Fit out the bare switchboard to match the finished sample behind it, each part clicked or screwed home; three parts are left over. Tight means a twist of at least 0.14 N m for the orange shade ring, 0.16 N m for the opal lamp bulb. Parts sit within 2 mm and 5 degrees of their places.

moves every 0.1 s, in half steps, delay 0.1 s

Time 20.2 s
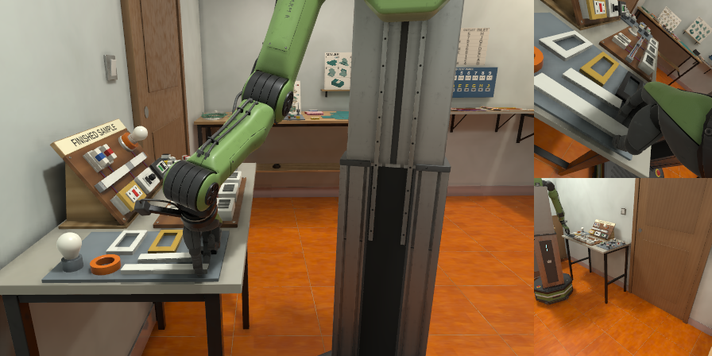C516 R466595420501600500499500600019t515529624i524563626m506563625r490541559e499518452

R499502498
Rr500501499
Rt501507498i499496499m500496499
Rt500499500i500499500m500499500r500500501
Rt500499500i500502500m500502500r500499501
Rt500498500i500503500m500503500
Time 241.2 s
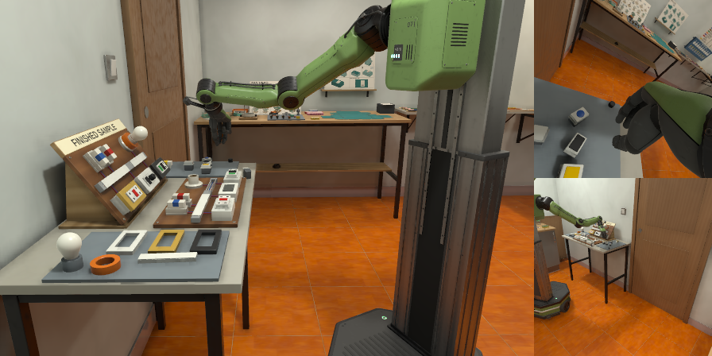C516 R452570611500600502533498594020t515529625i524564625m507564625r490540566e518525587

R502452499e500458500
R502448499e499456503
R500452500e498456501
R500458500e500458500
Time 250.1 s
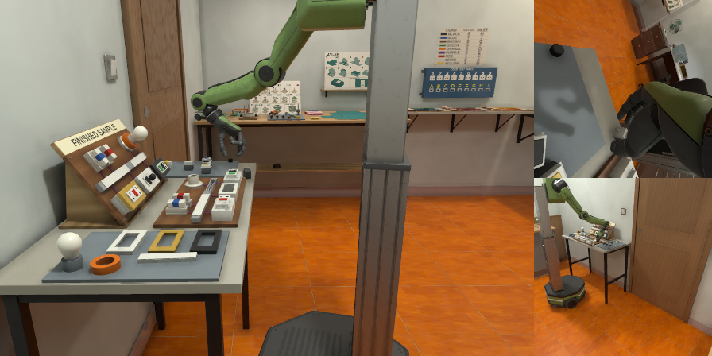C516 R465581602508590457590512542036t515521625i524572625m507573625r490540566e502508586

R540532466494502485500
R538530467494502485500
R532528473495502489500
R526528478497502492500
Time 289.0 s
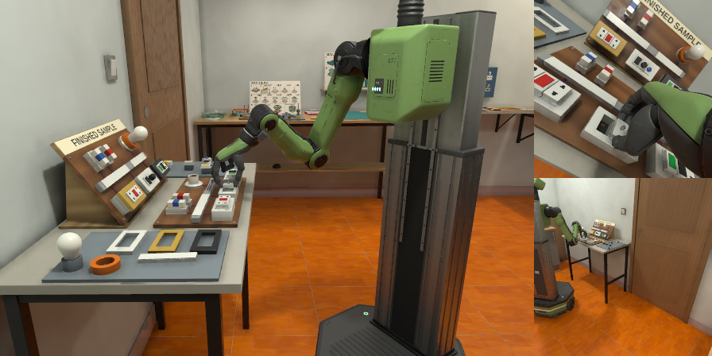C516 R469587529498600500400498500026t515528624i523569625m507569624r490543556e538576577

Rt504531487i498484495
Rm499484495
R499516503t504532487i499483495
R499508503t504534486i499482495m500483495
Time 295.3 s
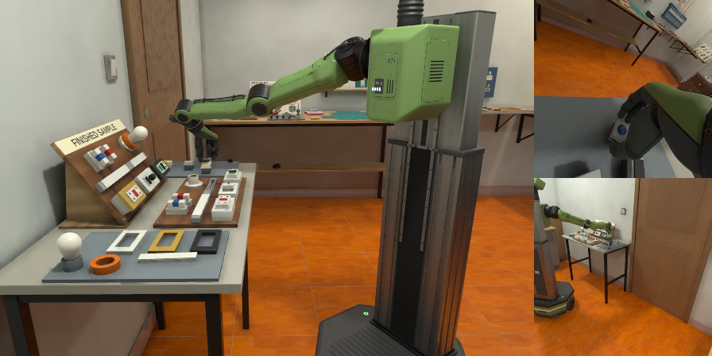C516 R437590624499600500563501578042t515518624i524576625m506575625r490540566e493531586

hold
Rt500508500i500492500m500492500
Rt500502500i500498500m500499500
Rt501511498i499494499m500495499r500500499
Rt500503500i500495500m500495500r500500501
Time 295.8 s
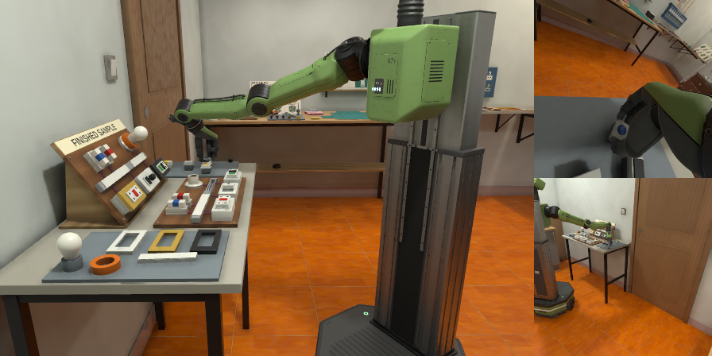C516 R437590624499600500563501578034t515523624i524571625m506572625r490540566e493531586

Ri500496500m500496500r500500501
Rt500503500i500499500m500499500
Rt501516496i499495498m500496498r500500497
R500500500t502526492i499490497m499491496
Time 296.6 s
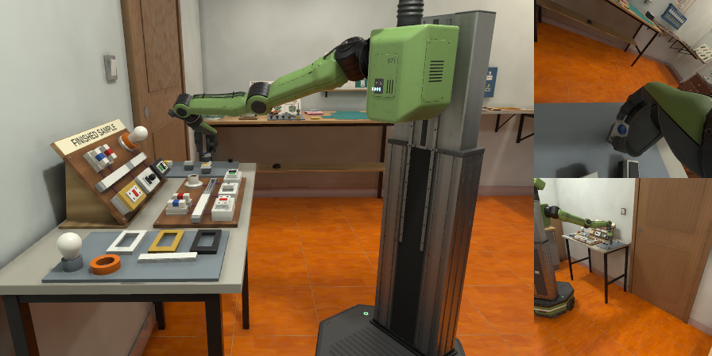C516 R436583625499600500562501578026t515528623i524569625m506570625r490540562e493529587

R491438511511470498500i498486496r500500497
R493468505519458496500
R495492493522448493500t503525491r500501498
R496500481519446489500
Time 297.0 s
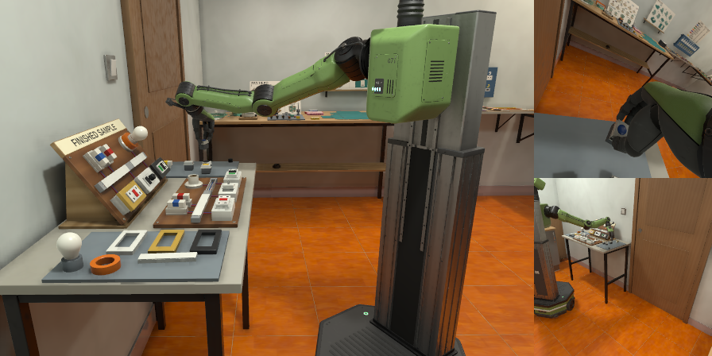C516 R434572627500600510540491591026t515528624i524569625m506569625r490540558e497532594

R496500466517444489500
R496500452511444488500r500501499
R496500437508444487500
R496500427505442487500
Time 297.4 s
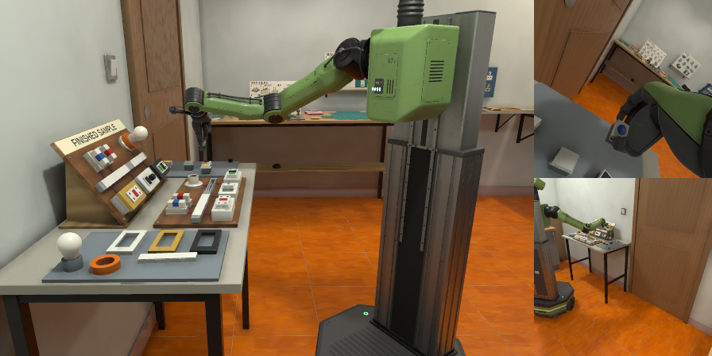C516 R433572620502598521497479598026t515528624i524569625m506569625r490542557e505539599

R498500416504442485500r499501499
R501500405501442487500
R502502392499442488500
R505502383495442489500
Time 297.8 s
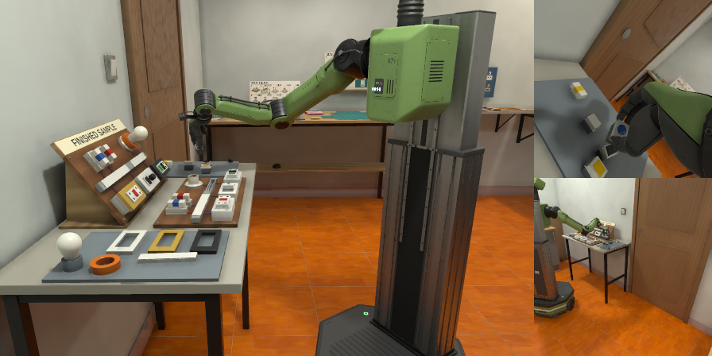C516 R433572601501597525453478586026t515528624i524569625m506569625r489543556e510544600

R509500378493446490500
R512500373492448491500
R515500373490450492500
R520500373489452495500
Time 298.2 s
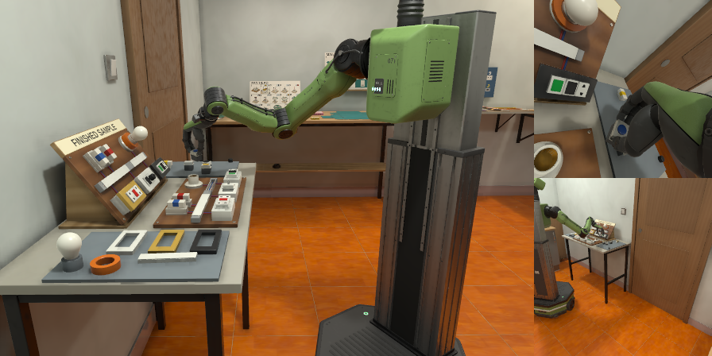C516 R436572574498598521421486560026t515528624i524569625m506569625r489543556e512552594

R524500375488456496500
R526500375485458496500
R530500378485460496500
R535502381486462497500
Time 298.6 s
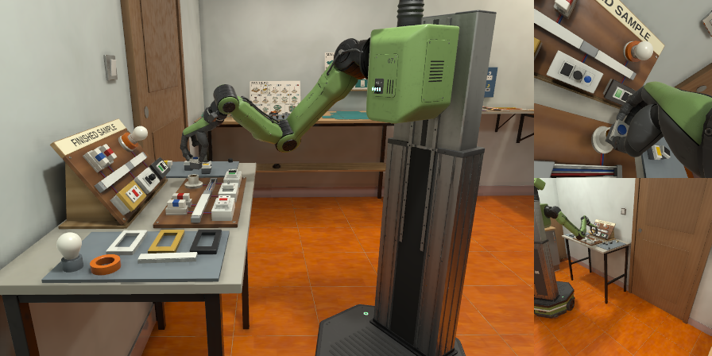C516 R441572547496599511405493532026t515528624i524569625m506569625r489543556e514561581

R534500397488466496500
R528500418491474497500
R520500445493484497500
R509500474497492499500
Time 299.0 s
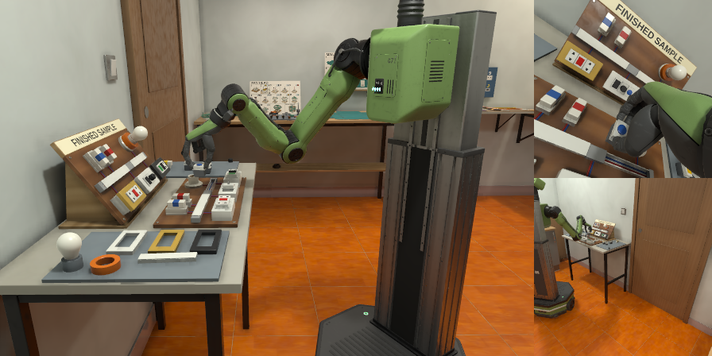C516 R448572527497600502401497510026t515528624i524569625m506569625r489543556e517568567

hold
hold
hold
hold
R501502497
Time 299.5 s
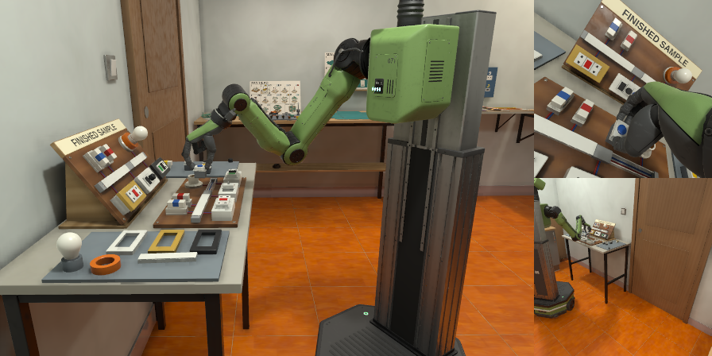C516 R449572525497600501400497508026t515528624i524569625m506569625r489543556e518568564

hold
hold
R500500500500500500500
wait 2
B500500505
B500500516
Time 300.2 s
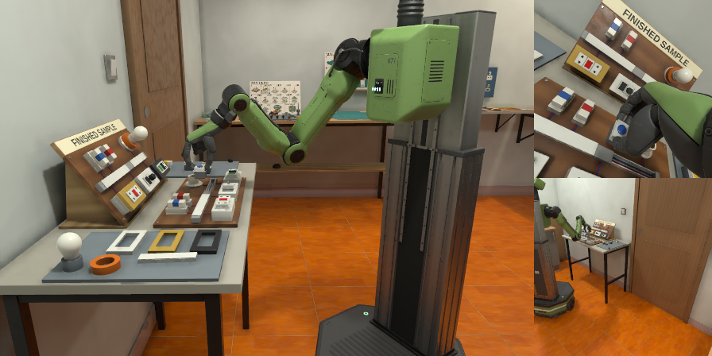C516 R449572525497600501400497507026t515528624i524569625m506569625r489543556e518568564

B500500533
R501500497 B500500548
B500500559
R501500497 B500500565
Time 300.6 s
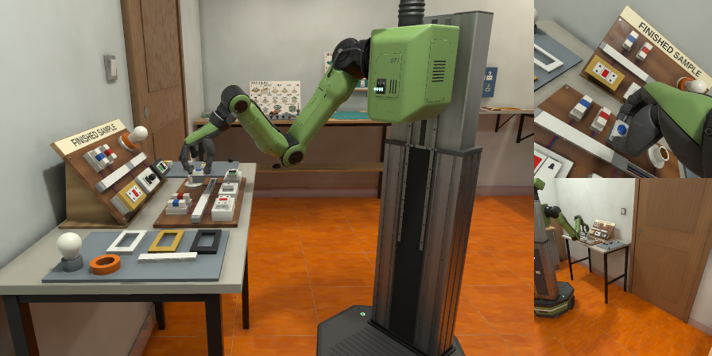C516 R450573512497600501400497499026t515528624i524569625m506569625r489543556e515568557

B500500568
B500500565
B500500557
B500500545
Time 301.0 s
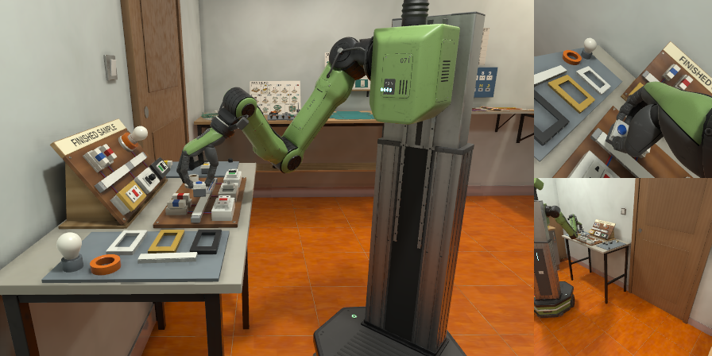C516 R456573481497600500402497479026t515528624i524569625m506569625r489543556e512569538

B500500529
B500500512
R499500503 B495500494
B486500475
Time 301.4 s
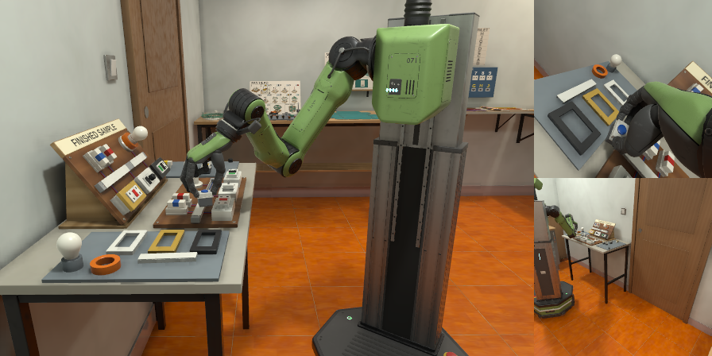C516 R462573467497600500405497469026t515528624i524569625m506569625r489543556e511568530

B475501457
R505496507 B467502444
R505496507498502501500 B463502438
Rt504525491i498485496m500486495 B462502437
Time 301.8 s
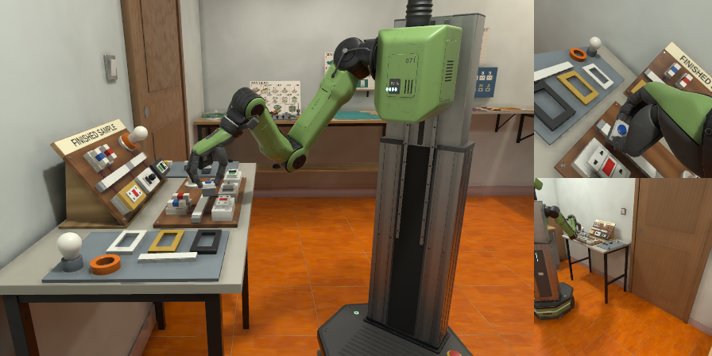C516 R461573492497600501402497481026t515528624i524569625m506569625r489543556e518568548

B464502440
B469502449
R499500498 B478501463
B488501482
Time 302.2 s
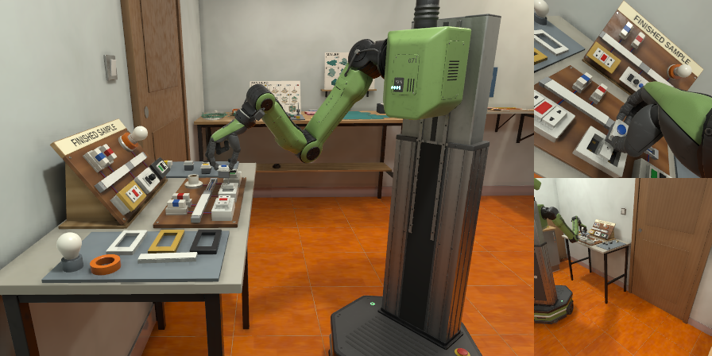C516 R467572530497600500400497499026t516527624i523569625m507568625r489543556e532569575

R495502493
hold
R499500498502500499500
hold
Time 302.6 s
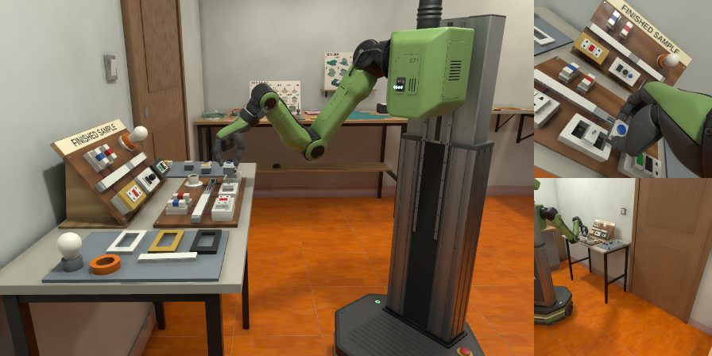C516 R469573536497600501400497502026t517527624i523569625m507568625r489543556e536569580

hold
hold
R499504498
R501518494500496500500
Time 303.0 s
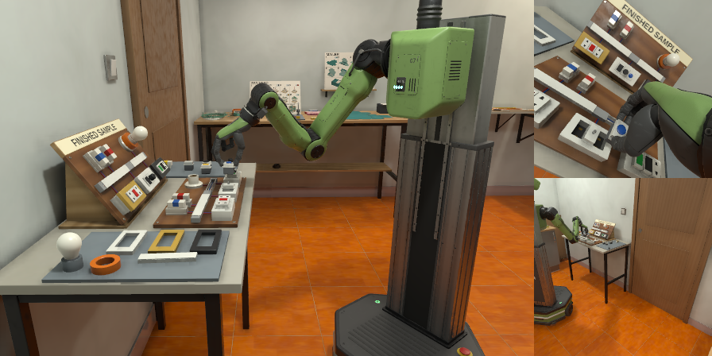C516 R469572536497600501400497502026t517527624i523569625m507568625r489543556e535568579

R500532490501494497500
R502526492
hold
Rt501526491
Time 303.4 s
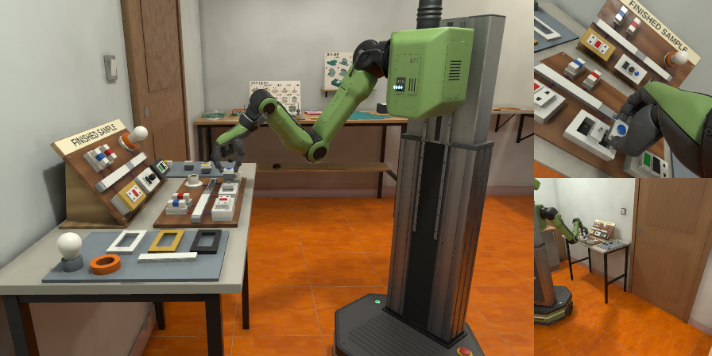C516 R469577535498600501400498499026t517527624i523569625m507568625r489543556e538570579

hold
hold
hold
R500498500
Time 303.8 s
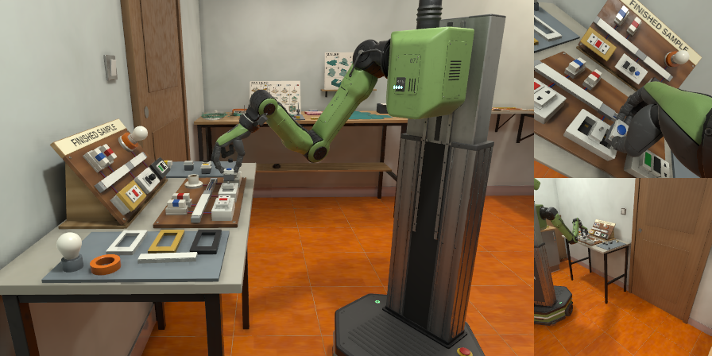C516 R469577535498600501400498499026t516527624i523568625m507568625r489543556e538570579

R498498501
hold
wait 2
R502502499498500501500
R502504499
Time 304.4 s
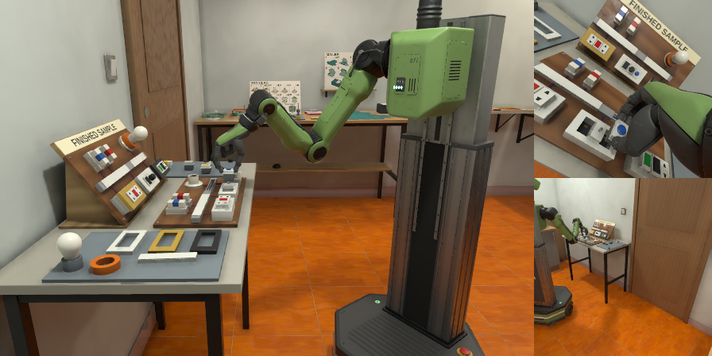C516 R469577535498600501400498500026t516527624i523568625m507568625r489543556e537570579

R500508500
R500514500
R501518502500498500500
R501520502
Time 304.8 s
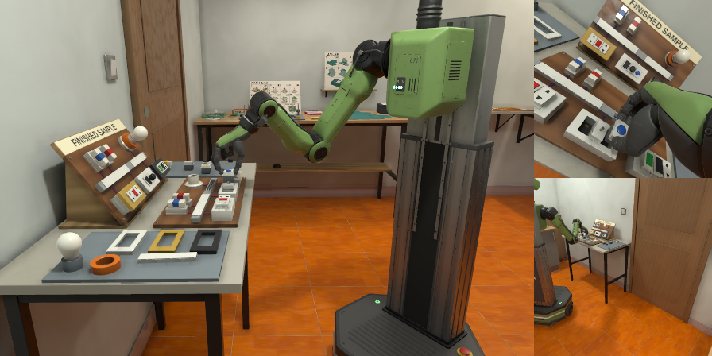C516 R469579535498600500400498499026t516527624i523568625m507568625r489543556e539570580

R500516500
R499510498
R500508500
R500508500
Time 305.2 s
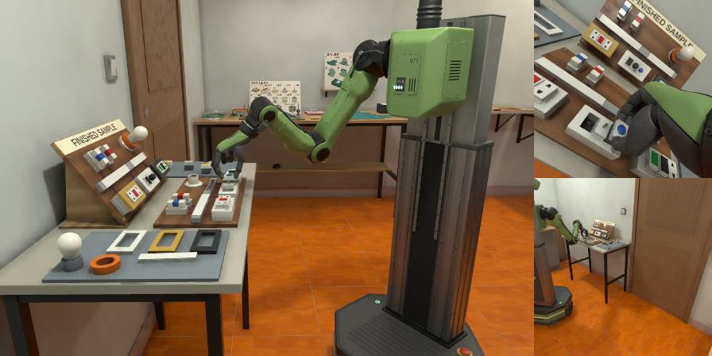C516 R469582535498600500400498499026t516527624i523568625m507568625r489543556e540571581

R500506500
hold
hold
hold
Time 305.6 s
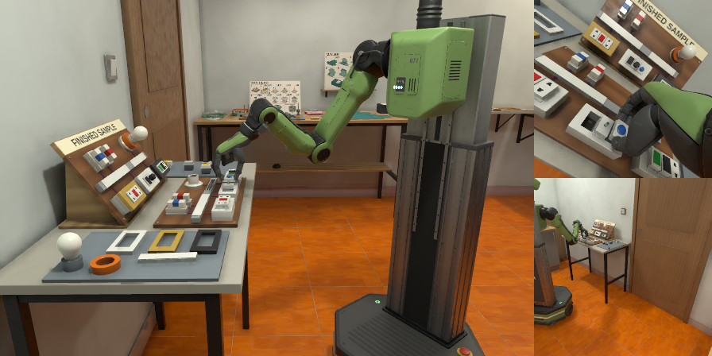C516 R469583535498600500400498499026t516527624i523568625m507568625r489543556e541572581

Rt503532487i498483495m499485494
R500502500t503533486i498482494m499484493
R500508500
R500514500500500500500t503533486
R498518501
R498518501
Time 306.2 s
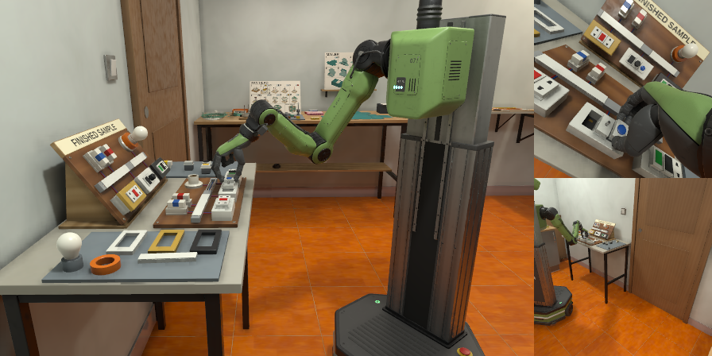C516 R469585535498600500400498498026t516528624i523568625m507568625r489543556e541572581

R500516500500500500500t503531488i498483495m499485494
R499518503
R499526503499500498500
R499530503t502530488i498484495m499486495
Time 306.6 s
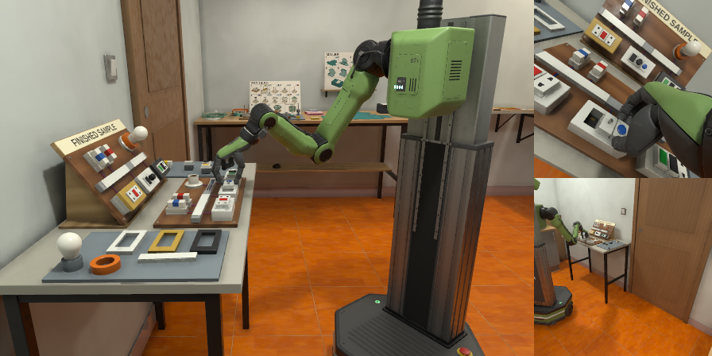C516 R469587535497600499400497498026t516527624i523568625m507568624r489543556e542572582

R499530503
R499528503
R499520503t504535485i498482494m499483494
R499508503502502496500t504537483i498480493m499482493
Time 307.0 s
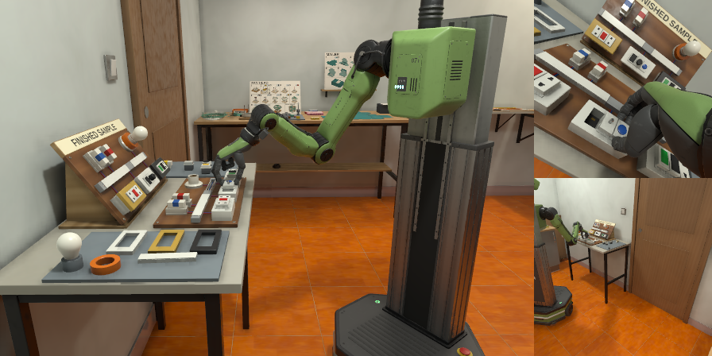C516 R469587535497600498400497498026t516527623i523568625m506568624r489543556e543572582

R499500503t504538483
R499494503
R499492503
Rt504535485i498481494m500483493
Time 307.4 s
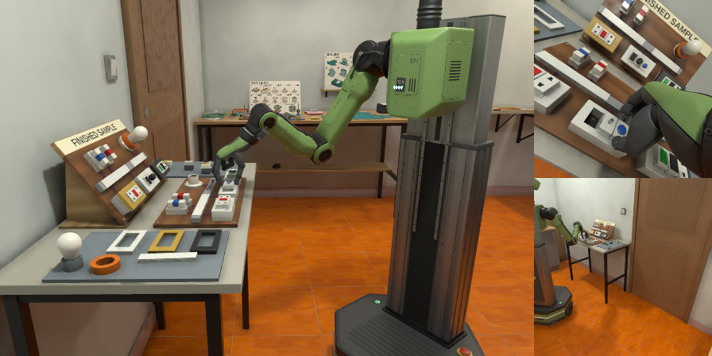C516 R469587535499600499400499499026t516527624i523568625m506568624r489543556e542572582

Rt503533487i498483495m500484494
Rt503532488
Rt502524492i499487497m499488496
R501498502t500508498i500495499m499496499
R501500502t500499500i500501500m500501500
Rt500498500i499502500m500502500
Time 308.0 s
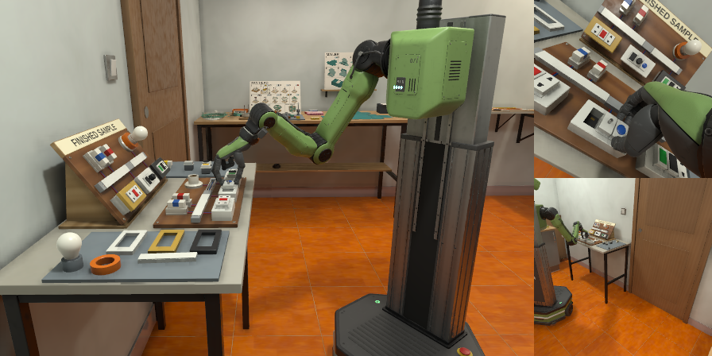C516 R469587535498600499400498499028t516527624i524569626m507569625r489543556e542572582

R498492501t500497500i499503500m500503500
R500464500501500502500t500496500i500503500m500503500
R498436504502502503500t499493500i500505500m500505500r500498504
R486432526507510503500i500503500m500503500r501497506
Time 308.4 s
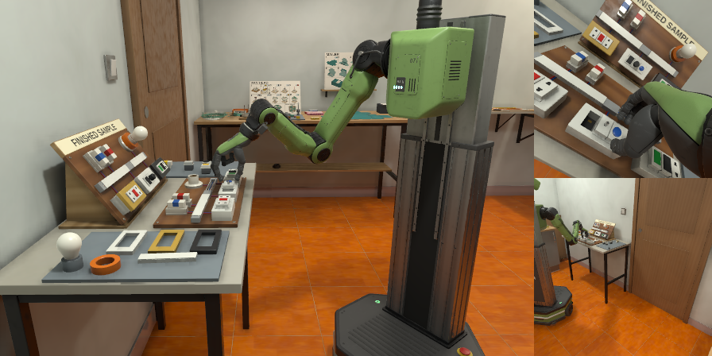C516 R469582535497600500400497499035t516522624i523573626m507573625r489543556e541572581

R474444554508520502500t499497500r501498507
R464468583511530502500r500500506
R457488604512534504500r500500504
R459496613513538505500
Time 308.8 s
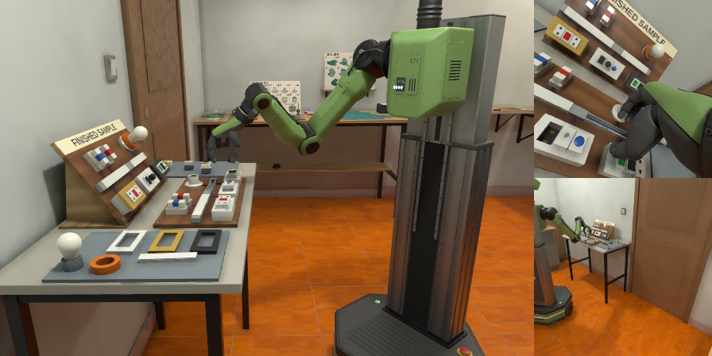C516 R462572549496600507401495516042t515518624i523575626m507575625r490540564e533565586

R461498616512540504500
R466498617512542504500
R469496618511542505500
R472496618512544507500
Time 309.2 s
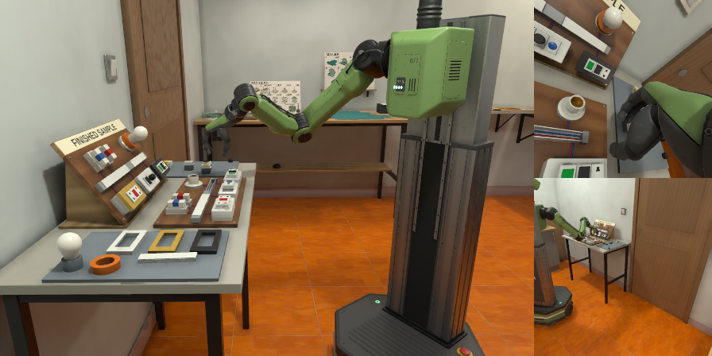C516 R454572574497598517411490544042t515518624i523575626m507575625r490540566e528557600

R476496621509546506500
R480496620507550507500
R482496619506554508500
R487496616504554509500
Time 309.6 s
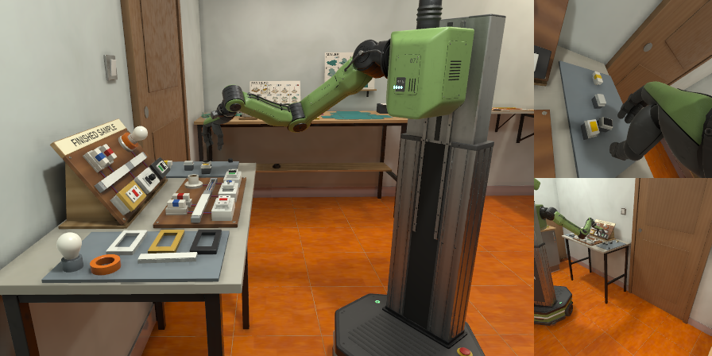C516 R449571600500597523433483573042t515518624i523575626m507575625r490540566e526549610

R491496608502556511500
R495496595499556513500
R497496584496556512500
R498496572493556512500
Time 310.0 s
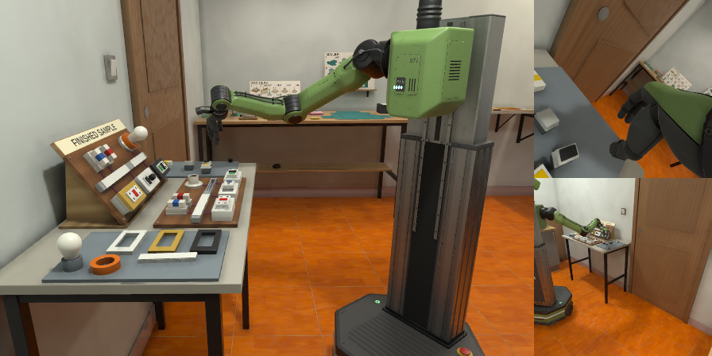C516 R447570623502597523471479593042t515518624i523575626m507575625r490540566e523542614

R499496562489554512500
R501496548488554511500
R503498537485554510500
R503498522482550510500
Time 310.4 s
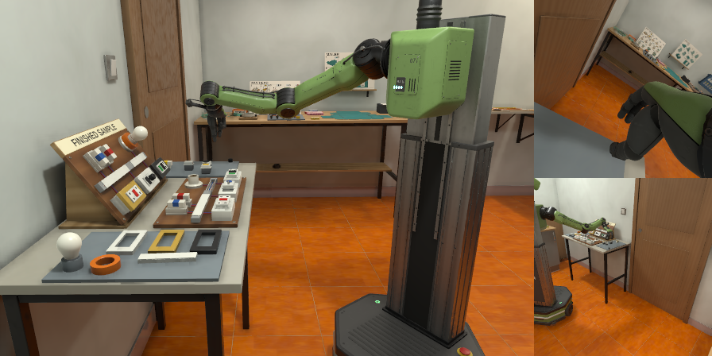C516 R446570635502599512513487598042t515518624i523575626m507575625r490540566e517536611

R503498508480546506500
R505498497481538504500
R504498492483528500500
R503498493490514500500
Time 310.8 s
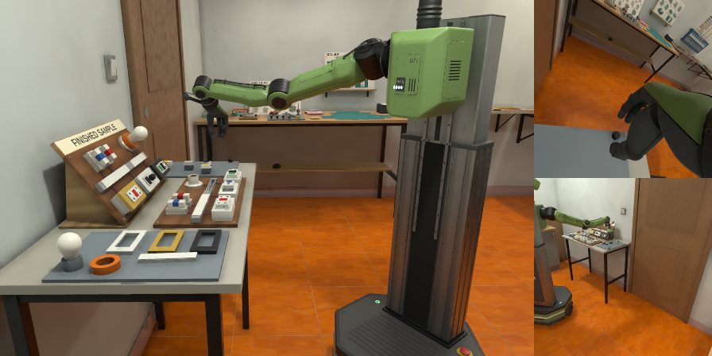C516 R447570636500600498544502590042t515518624i523575626m507575625r490540566e510527605

hold
hold
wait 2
B501500500
hold
